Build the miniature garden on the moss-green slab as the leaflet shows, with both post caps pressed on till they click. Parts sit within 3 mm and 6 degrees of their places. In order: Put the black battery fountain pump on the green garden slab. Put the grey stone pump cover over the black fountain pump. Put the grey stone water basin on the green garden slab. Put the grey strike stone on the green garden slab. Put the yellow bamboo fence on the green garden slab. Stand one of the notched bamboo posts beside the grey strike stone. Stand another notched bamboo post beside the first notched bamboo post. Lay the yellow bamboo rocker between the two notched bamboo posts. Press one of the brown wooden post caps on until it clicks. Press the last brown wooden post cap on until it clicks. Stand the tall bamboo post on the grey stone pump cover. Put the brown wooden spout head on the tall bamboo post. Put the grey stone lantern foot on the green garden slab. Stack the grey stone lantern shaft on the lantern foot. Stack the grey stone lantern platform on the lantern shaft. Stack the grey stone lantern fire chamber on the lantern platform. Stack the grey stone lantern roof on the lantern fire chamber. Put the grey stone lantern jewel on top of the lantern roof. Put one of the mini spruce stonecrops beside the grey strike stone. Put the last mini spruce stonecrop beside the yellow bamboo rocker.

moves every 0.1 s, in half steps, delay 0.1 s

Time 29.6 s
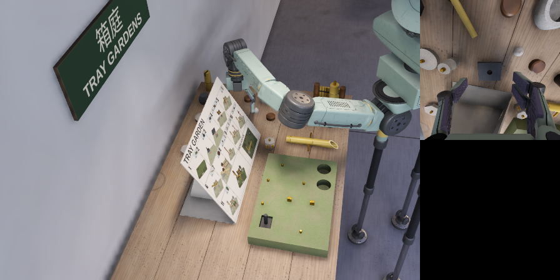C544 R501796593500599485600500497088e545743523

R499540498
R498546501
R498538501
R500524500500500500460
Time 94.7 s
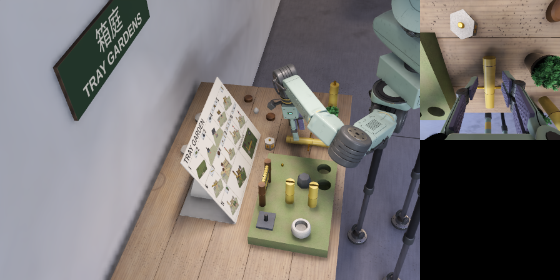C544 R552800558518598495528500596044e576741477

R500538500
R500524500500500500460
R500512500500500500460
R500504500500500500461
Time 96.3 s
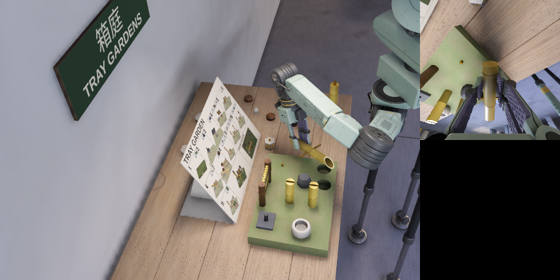C544 R551784527518593469587500550025e588737471

R495464400481574495500e587464488
R494466395480572498500e593492476
R493476394482564499500e601506474
R494488398484556500500e605514476
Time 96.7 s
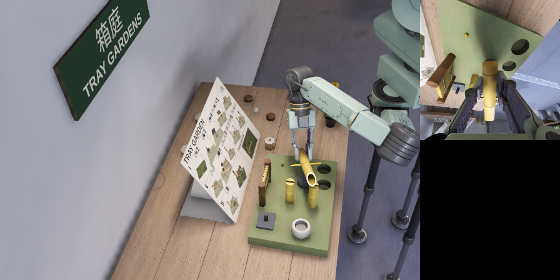C544 R549776505498588452600501498025e606732467

R496506430488538501500e574524480
R496520460493522501500e540526484
R498518484496510501500
hold
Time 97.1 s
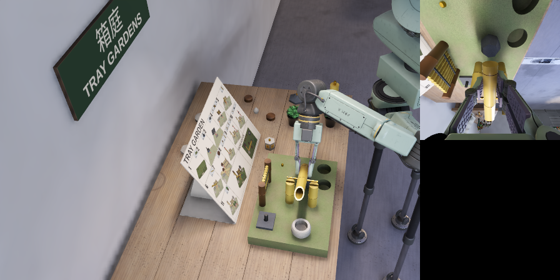C544 R548778491486584448596500474025e622736463

hold
hold
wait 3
R500502500
R501506502500498500500
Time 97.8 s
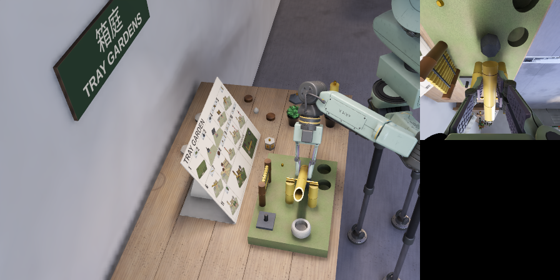C544 R548779491485584448596500473025e623737462

R500508503
R498508501
R500510500
R500510500
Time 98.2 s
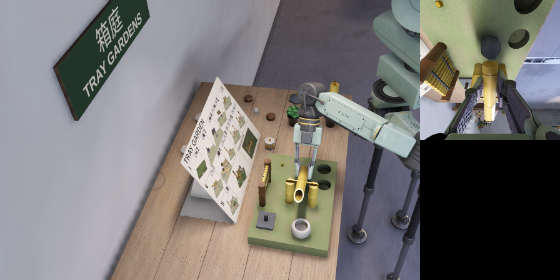C544 R548780491486584447597500474025e622737462

R500510500
R501510502
R501510502
R500508500
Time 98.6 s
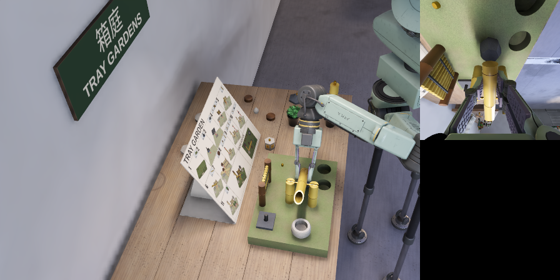C544 R548783492486584447597500474025e622738462

R500508500
R500510500
hold
R500502500
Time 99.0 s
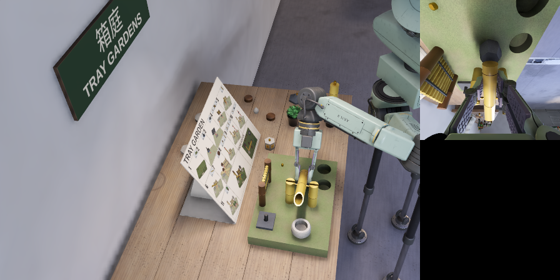C544 R548785492486584447597500474025e622739461

hold
hold
R500500500500500500513
hold
hold
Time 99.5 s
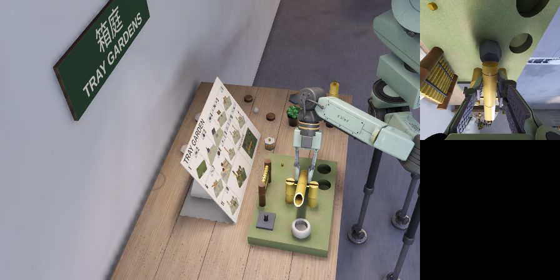C544 R548785492486584447597500474028e622739461

hold
hold
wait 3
R500490500
R500472500
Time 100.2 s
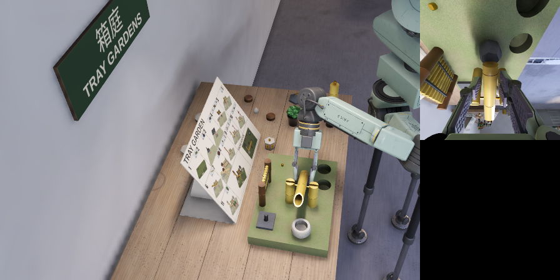C544 R548785492486584447597500474038e622739461

R496462511502498499500
R489458529504496499500
R476470557507494499525
R464494590512490499500
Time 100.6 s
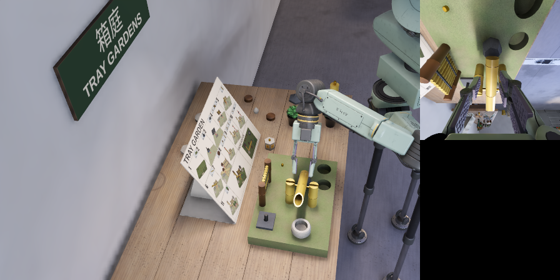C544 R547777494487585449597500475038e620735463

R457516610515486496500
R456524616519482495500
R460528618522482498500
R464530620523480500500
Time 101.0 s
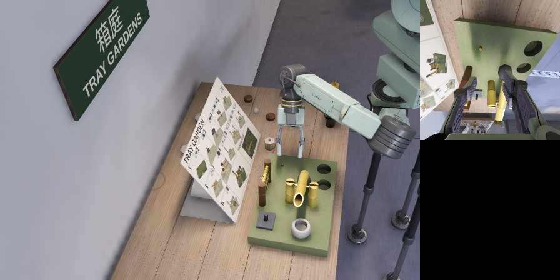C544 R539779517494590457599499486057e598728472

R467532623526478500500e400528538
R474532622526480500500e403546533
R481532622527480502500e421534539
R489530625525480503500
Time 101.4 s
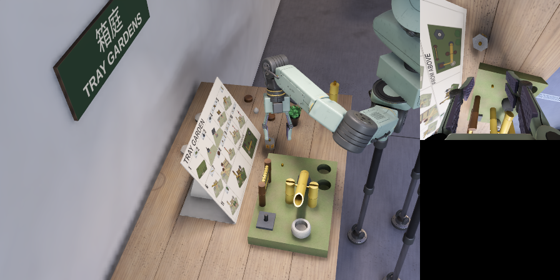C544 R532785544501596473600500501063e577731482

R495530626524480504500e431536544
R499530628524480504500e427548547
R501530624521484504500e438534554
R502528616518486504500
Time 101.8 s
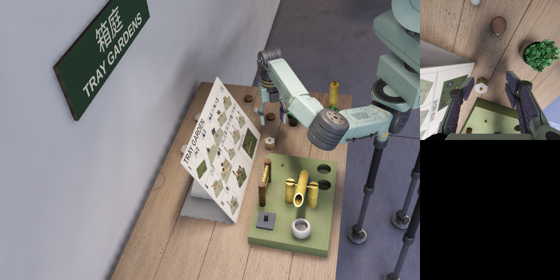C544 R531792572502599490599500517063e561738493

R501524596514490505500
R499516567510494503500
R498508537
R498504514
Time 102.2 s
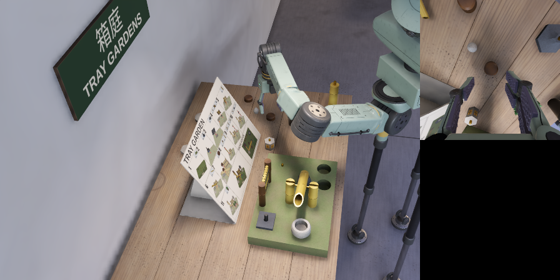C544 R532797592500600499597500525063e553740505

hold
hold
R500500500
hold
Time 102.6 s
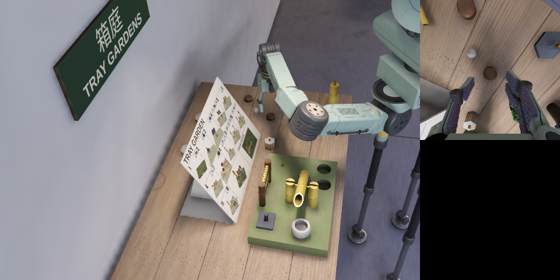C544 R532797594500600500597500525063e552740506

hold
R500512500500500500488
R500526500
R500540500
R501546502
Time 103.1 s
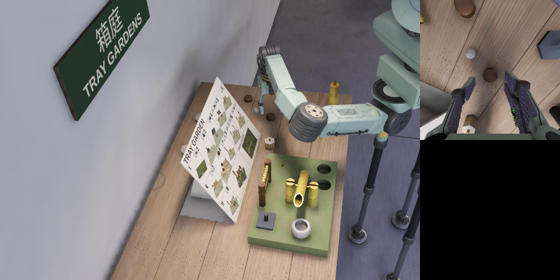C544 R532801594500600500597500525055e552742506

R500536500
R500522500501500502460
R500512500501500502460
R500504500500500500460
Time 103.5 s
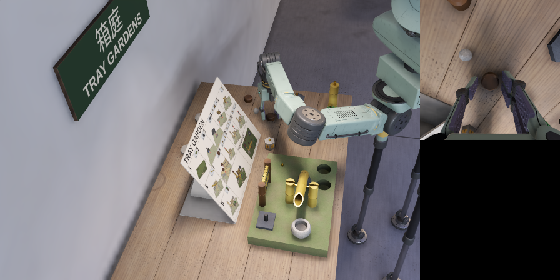C544 R532808594500600500597500525045e550745506

R500500500500500500460
hold
hold
R500482500
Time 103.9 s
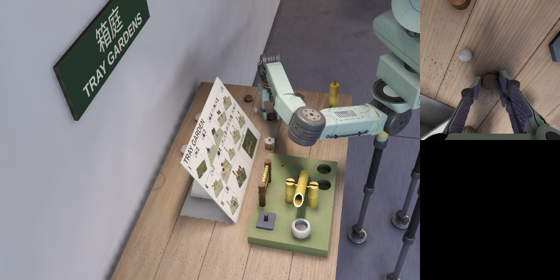C544 R532808594500600500597500525034e550745506

R501464492500496500500
R502450463502490499500
R505444432503486500500
R507448405504480502500
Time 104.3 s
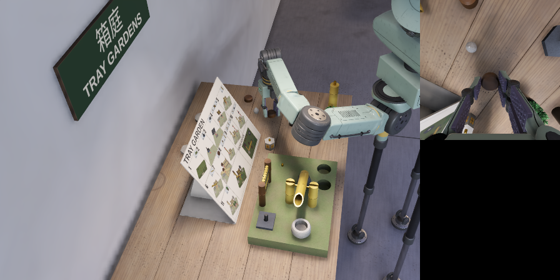C544 R532800589500600501596500529034e553742503

R509456389504474502500
R509462381506470501500
R509466379506468501500
R509468381504466502500
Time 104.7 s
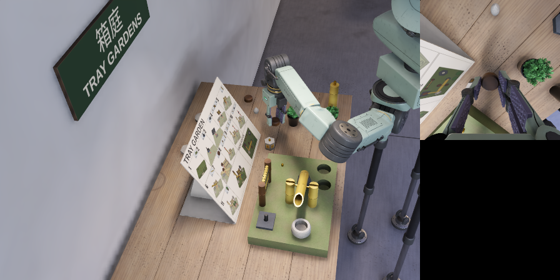C544 R534790565497600506588500548034e571740482

R507466380505462503500
R507466380505462503500
R507466380504462505500
R507466380504462505500e594518462
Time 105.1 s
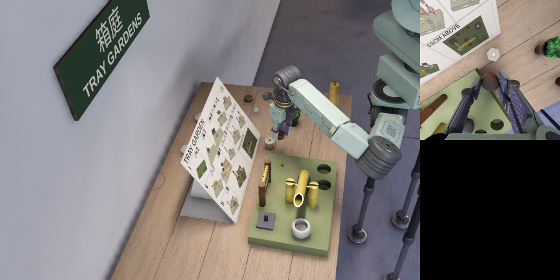C544 R535783539492599509571500570034e593743467

R507466380505462506500
R507466380502464506500
R507466380502466506500
R507468380502468506500
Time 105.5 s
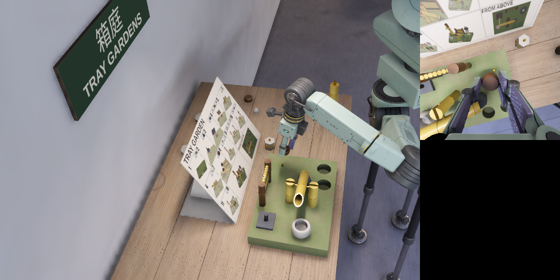C544 R536775512485598509549500587034e614746459

R507470380501472504500
R506476388500476503500
R505488409500482503500e541494504
R503508439500488503500e541486506
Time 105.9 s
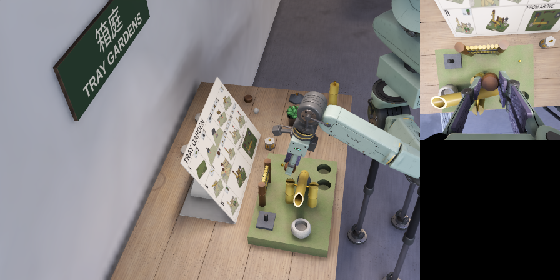C544 R538769488480598508531499595034e627748458

R501522469500492503500e528494503
R500520490e513502500
hold
hold
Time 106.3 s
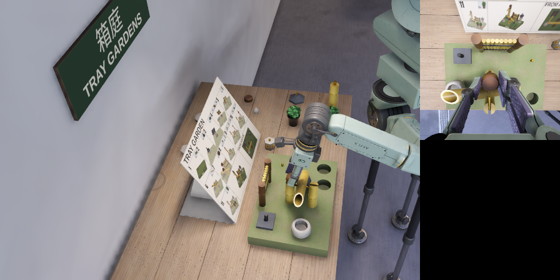C544 R538773481478597507527499596034e633747458

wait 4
R500502500
R497506500499498498500
R497508500
R498508501
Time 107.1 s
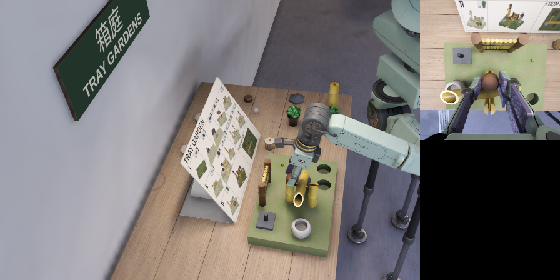C544 R538773481479597506526500597034e633747458

R500506500
R497504500
R496502501
R494500502
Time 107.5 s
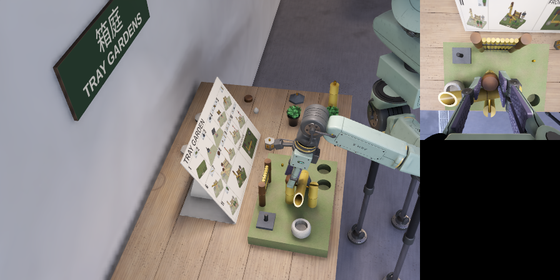C544 R537774481479598506526500597034e632747458

R496500501498500497500
R496504501496500488500
R497508500494500477500
R496508501491500469500
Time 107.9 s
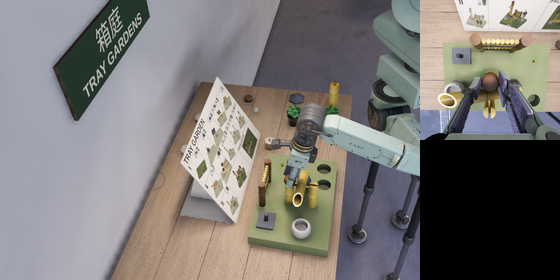C544 R536775482483598504526500597034e629745459

R498504501492500473500
hold
hold
hold
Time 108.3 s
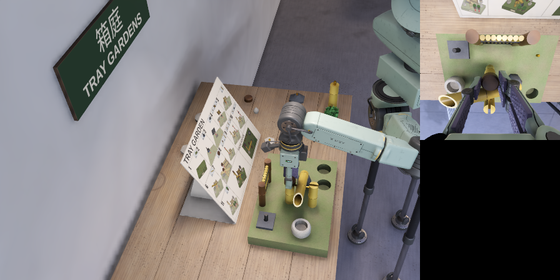C544 R536776482500600499526501597034e620740461

hold
R499506498
R500510500
R500514500
R499518498
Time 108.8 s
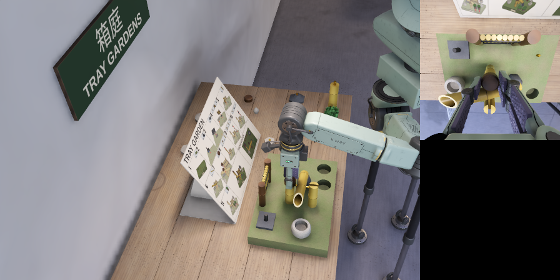C544 R536776482500600499526501597034e621740461

R499520498
hold
R500510500
R500504500
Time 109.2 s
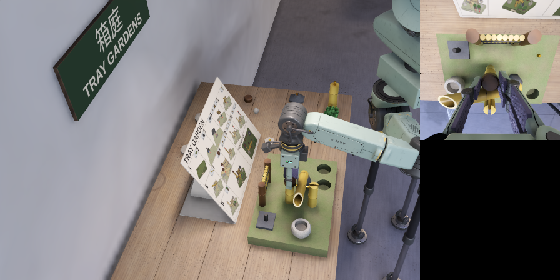C544 R536776482499600499526501597034e621740461

hold
hold
R500504500502500499513
hold
